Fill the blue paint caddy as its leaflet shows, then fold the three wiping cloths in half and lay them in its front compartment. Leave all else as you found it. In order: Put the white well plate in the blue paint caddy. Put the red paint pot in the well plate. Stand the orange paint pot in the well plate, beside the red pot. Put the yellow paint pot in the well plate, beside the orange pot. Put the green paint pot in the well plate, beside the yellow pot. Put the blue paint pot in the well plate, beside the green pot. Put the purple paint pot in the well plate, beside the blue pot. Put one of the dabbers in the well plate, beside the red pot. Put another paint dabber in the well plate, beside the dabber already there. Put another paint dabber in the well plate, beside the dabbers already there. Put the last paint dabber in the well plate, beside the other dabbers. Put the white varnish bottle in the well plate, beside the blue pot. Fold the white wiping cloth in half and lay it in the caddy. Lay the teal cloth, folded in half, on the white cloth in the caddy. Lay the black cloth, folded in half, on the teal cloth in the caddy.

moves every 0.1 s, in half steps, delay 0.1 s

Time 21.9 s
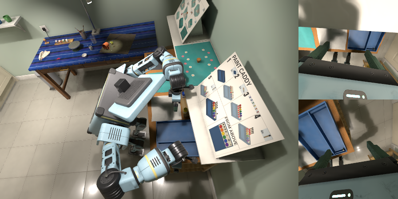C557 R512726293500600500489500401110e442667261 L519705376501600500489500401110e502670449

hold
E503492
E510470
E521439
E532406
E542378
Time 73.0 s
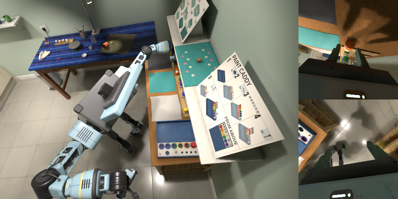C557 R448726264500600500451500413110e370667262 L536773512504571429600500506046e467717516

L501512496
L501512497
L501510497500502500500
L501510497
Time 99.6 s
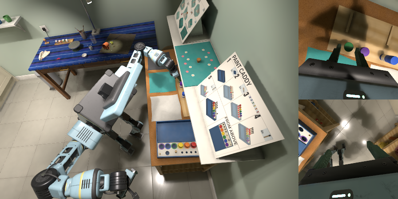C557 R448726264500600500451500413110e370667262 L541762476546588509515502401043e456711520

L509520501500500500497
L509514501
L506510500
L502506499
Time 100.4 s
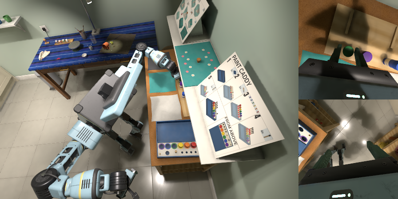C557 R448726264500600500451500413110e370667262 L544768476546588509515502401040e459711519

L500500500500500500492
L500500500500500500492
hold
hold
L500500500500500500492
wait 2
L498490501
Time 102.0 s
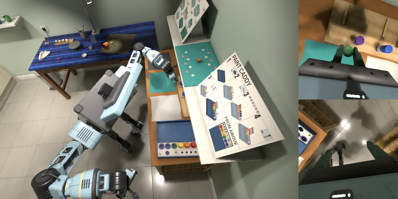C557 R447726264500600500451500413110e370667262 L532760467547588508513502401029e454710520

L494494409500510500500
L498496408500510500500
L498496408500510500500
L498496408500510500500
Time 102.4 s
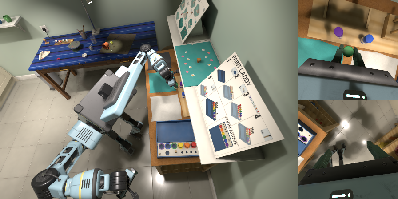C557 R448726264500600500451500413110e370667262 L531758448547588505506502400029e468713515

L499496410500510500500
L497494411500510500500
L496496409500510500500
L494496408498510501500e573510433
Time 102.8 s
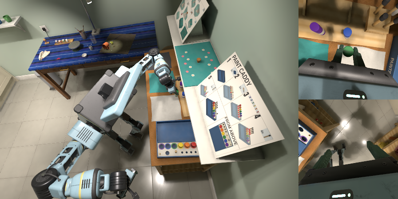C557 R448726264500600500451500413110e370667262 L530757428547588501498502400029e486717504

L492496408498510501500e567506428
L490496409500510500500e565508421
L488498409500510500500e559510416
L488498409500510500500e552508414
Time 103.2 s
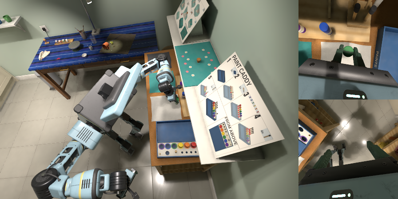C557 R448726264500600500451500413110e370667262 L529756411547588498492502400029e502719488

L488498409500512500500e545506412
L488498409500512500500e540504414
L489498411499510498500e533502412
L489498411499508498500
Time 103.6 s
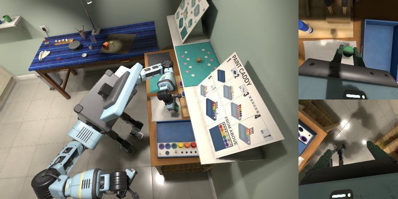C557 R448727264500600500451500413110e370667262 L526756389547588494483502401029e512720470

L486498410500508500500
L484500409500508500500
L482500411500506500500e512494412
L482502411498506501500e506474414
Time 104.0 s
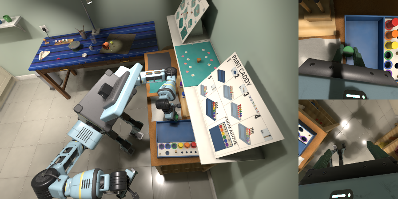C557 R448726264500600500451500413110e370667262 L523756370546588492478503403029e517721450

L484500411498506501500e502472420
L485500413500506500500
L482500411500506500500
L482502411499508498500
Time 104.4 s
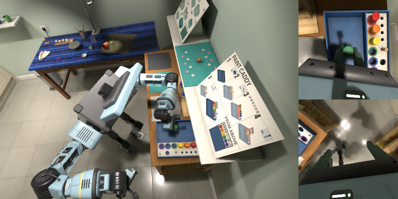C557 R448726264500600500451500413110e370667262 L519756350546588490474503404029e517717431

L483500413497508499500
L485500421498506501500e481492428
L488502430500504500500
L493506444
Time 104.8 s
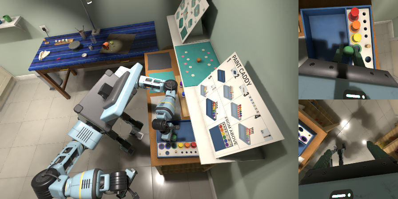C557 R448727264500600500451500413110e370667262 L516756333545588488470503405029e514717414

L497512457
L502516472498502501500
L503516484
L503508491
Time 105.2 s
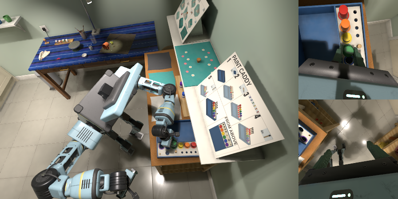C557 R448726264500600500451500413110e370667262 L515759325545588488469503405029e511718406

L501502496
hold
L501500502
hold
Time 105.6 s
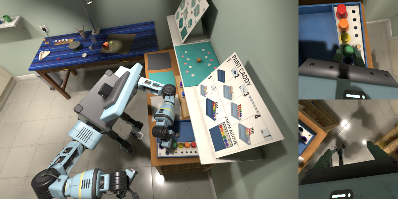C557 R448726264500600500451500413110e370667262 L515760323545588487468502405029e510718405

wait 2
L500502500
L500502500502500499500
L501502502
L500504500
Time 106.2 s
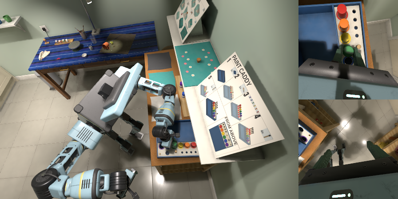C557 R448726264500600500451500413110e370667262 L516760324545588487468503405029e510718405

L500508500
L500508500
L500508500
L500510500
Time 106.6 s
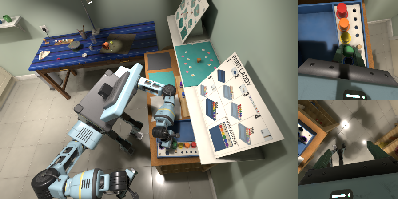C557 R448726264500600500451500413110e370667262 L516761324545588488468503405029e510719405

L500510500
L500508500
L500508500
L500508500
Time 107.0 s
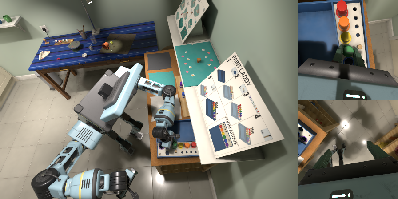C557 R448726264500600500451500413110e370667262 L516763324545588488468503405029e510720405

L500508500
L500508500
L500510500
L500510500
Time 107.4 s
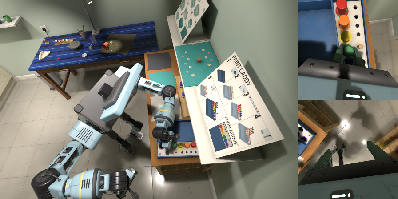C557 R448726264500600500451500413110e370667262 L516765324545588488468503405029e510721405

L500510500
L500508500
L500508500
L498508501
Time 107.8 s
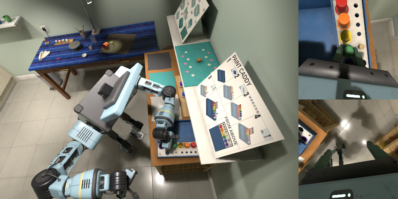C557 R448726264500600500451500413110e370667262 L516767324545588488468503405029e510723405

L498510501
L500508500
L500500500
hold
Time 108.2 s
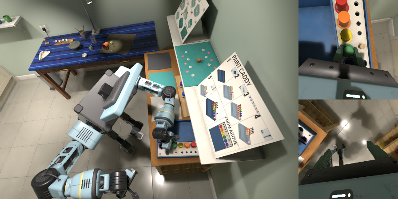C557 R448726264500600500451500413110e370667262 L515769324545588488468503405029e510723405

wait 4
L500500500500500500511
hold
hold
hold
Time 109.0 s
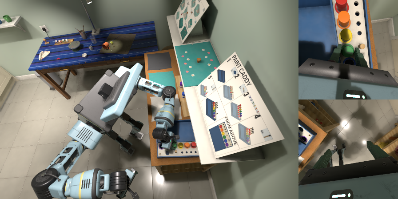C557 R448726264500600500451500413110e370667262 L515769324545588488468503405040e510723405

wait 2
L498490501
L495478504
L489464506
L487460512
L494464533500496500500
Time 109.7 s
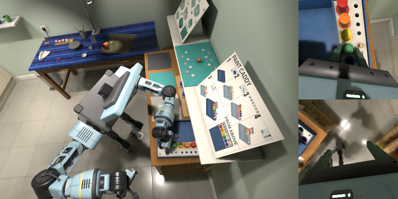C557 R448726264500600500451500413110e370667262 L514764324545588488468503405040e510721405

L504476560500494500500
L513488582501492502500e524494570
L518496597501490502503e525498584
L521498600501490502500e521502592
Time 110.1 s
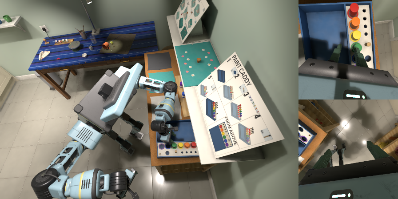C557 R448726264500600500451500413110e370667262 L515759336545588489472503404040e514719415

L521500600501490502500e516504596
L524498602501490502500e510502598
L524500602501490502500e504502599
L525500599501490502500e499500601
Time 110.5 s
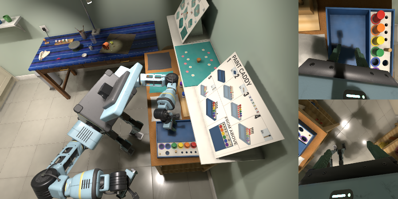C557 R448727264500600500451500413110e370667262 L519758358545589492479502402043e518720435

L527502598501492502500
L531502597500492500500
L532502599500492500500
L530500600503494501500
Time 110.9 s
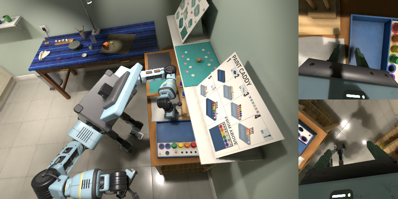C557 R448726264500600500451500413110e370667262 L524758376545589494484501401043e516720457

L529500598503494501500e464490598
L529502598500492500500
L529500598500492500500
L531500597501494502500
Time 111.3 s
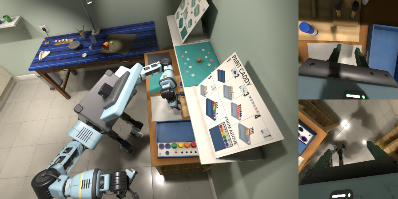C557 R448727264500600501451500413110e370667262 L532759400545589497490502401043e508719479

L529502598501494502500
L527502590500494500500
L522500577500494500500
L520500563
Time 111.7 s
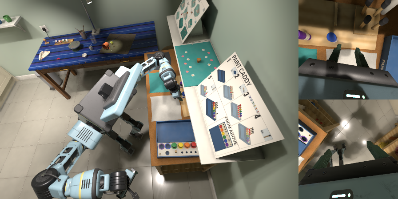C557 R448726264500600500451500413110e370667262 L538759421544590499494502400043e496718496

L516500551500496500500
L513500540500496500500
L509500529
L505500515
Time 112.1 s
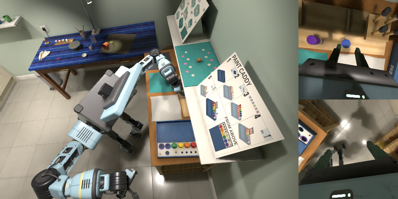C557 R448726264500600500451500413110e370667262 L541759432544590500497502400043e488717503

hold
hold
L502504499
L504508499
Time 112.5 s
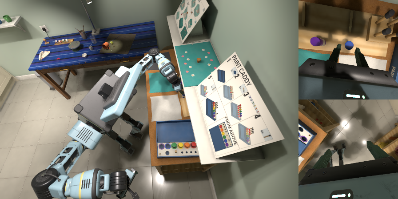C557 R448726264500600500451500413110e370667262 L542759434544590500497502400043e486717504

L506514500
L510518499
L513524500
L513526500
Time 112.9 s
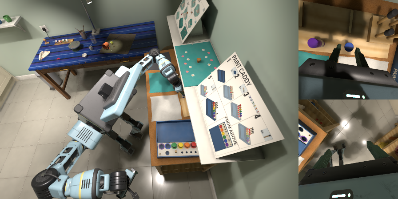C557 R448726264500600500451500413110e370667262 L543762434544590500497502400043e487717504

L511524501
L510520499502498499497
L508516499
L506510500500500500500
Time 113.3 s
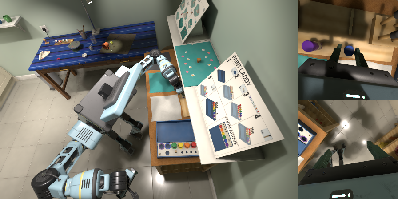C557 R448726264500600500451500413110e370667262 L546767434544590502498503400040e488718503

L503504501
hold
hold
L500500500500500500492
hold
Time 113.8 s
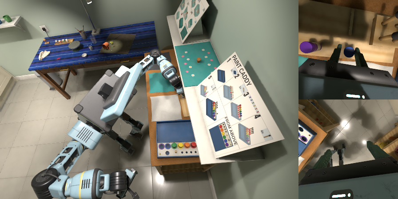C557 R448726264500600500451500413110e370667262 L547768434544590501498502400040e488719503

L500500500500500500492
L500500500500500500492
hold
hold
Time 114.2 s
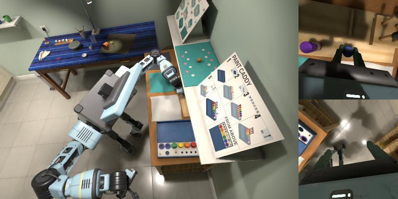C557 R448726264500600500451500413110e370667262 L547768434544590501498502400030e488719503

hold
L500500500500500500492
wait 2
L497492499
L497482497
L494472489
L490470480500502500500
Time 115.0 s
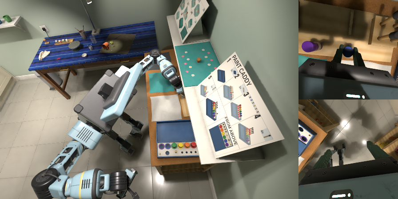C557 R448726264500600500451500413110e370667262 L546766434544590501498502400029e488718503

L482478462501504502500
L478486444501506502500e534500468
L473488429500506500500e543498457
L469488422500506500500e547500449
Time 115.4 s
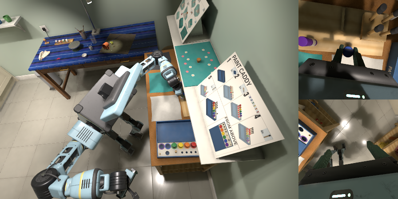C557 R448726264500600500451500413110e370667262 L542761425544590500495502400029e493718499

L468488418500508500500e548504445
L468488418500508500500e548502434
L468490418500508500500e547502429
L467490416500508500500e544502427
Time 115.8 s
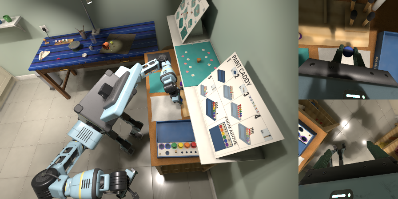C557 R448727264500600500451500413110e370667262 L535759407544590498490503401029e503718486

L467488416498508501500e540498427
L468488418500508500500
L468490418500508500500
L467492416500508500500
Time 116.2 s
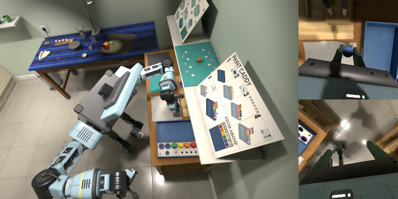C557 R448726264500600500451500413110e370667262 L528756389543590495484502401029e512718470

L468496418500506500500
L468500418500506500500e517496415
L468502418500506500500e512492412
L467500416498506501500e506478414
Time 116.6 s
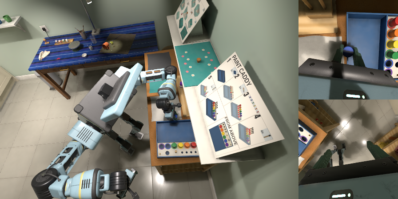C557 R448726264500600500451500413110e370667262 L521756371543590493479503402029e517718451

L468502418500506500500e501474418
L468500418499506498500e496482415
L466502419500506500500
L465502417500506500500
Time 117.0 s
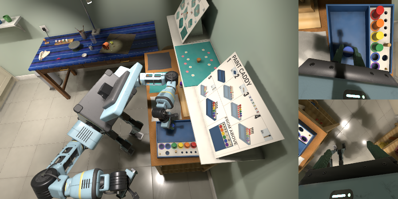C557 R448727264500600500451500413110e370666262 L514756353543590492475503403029e517714432

L467500416500506500500
L468500420498506501500
L471500427498506501500e478494431
L476502436499506498500e479494442
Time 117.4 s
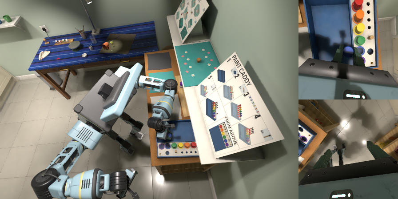C557 R448726264500600500451500413110e370667262 L507756336542590490471503404029e514715414

L483506447e480498452
L491512459500502500500
L499514471
L503516484
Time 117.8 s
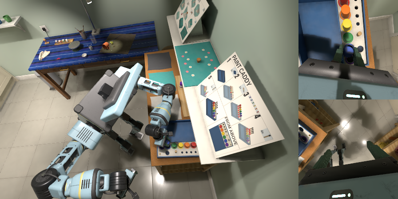C557 R448726264500600500451500413110e370667262 L504757326542590489469503405029e510714403

L504510492
hold
hold
hold
L500500500
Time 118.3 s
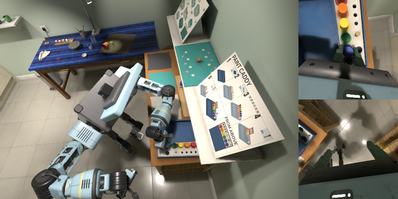C557 R448726264500600500451500413110e370667262 L504760324542590489469503405029e509716402

hold
L499502498
L499502496
L501504497499500498500
L502506499
L500508500
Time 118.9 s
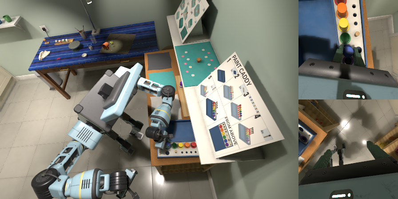C557 R448726264500600500451500413110e370667262 L504760323543590489469503405029e509716401

L500508500
L500508500
L500508500
L500508500
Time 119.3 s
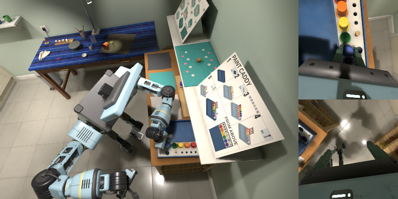C557 R448726264500600500451500413110e370667262 L504762323543590489469503405029e509717401

L500508500
L498508501
L498508501
L500508500
